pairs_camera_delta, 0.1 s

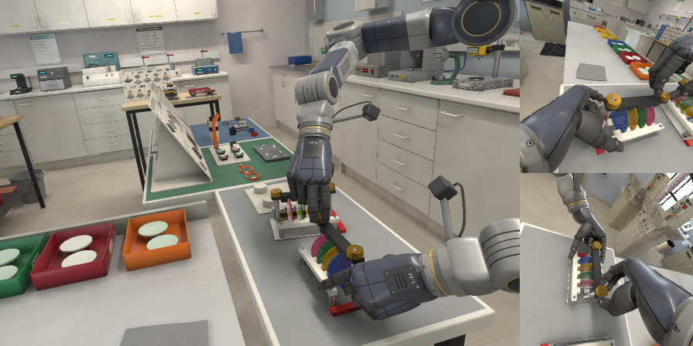R 113 75 659, 8 93 36, -26 36 -90, 17, tips 14 30 124, 24 63 125, 6 61 124, -10 41 58, -22 40 52. L 151 173 577, -16 36 92, 96 -16 23, 61, tips 16 4 125, 16 -98 126, 6 -45 63, -11 -43 56, -22 -42 51. Base. Camera 1274, -8 -93 -35

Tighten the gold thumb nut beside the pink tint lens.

R: position x=+0 y=+1 z=-1 rotation rx=+0.8 ry=+14.2 rz=+5.1 grip=-15 thumb thumb_x=+3 thumb_y=+14 thumb_z=-4 index index_x=-2 index_y=-8 index_z=-2 middle middle_x=+0 middle_y=-4 middle_z=-2 ring ring_x=+0 ring_y=+1 ring_z=-1 little little_x=+0 little_y=+0 little_z=+0 | L: position x=+1 y=+1 z=+1 rotation rx=+0.1 ry=+0.7 rz=+0.0 grip=-15 thumb thumb_x=+0 thumb_y=-35 thumb_z=+0 index index_x=+1 index_y=+36 index_z=+1 middle middle_x=+0 middle_y=+0 middle_z=+0 ring ring_x=+0 ring_y=+0 ring_z=+0 little little_x=+0 little_y=+0 little_z=+0 | base forward=+0 left=+0 turn_left=+0.0
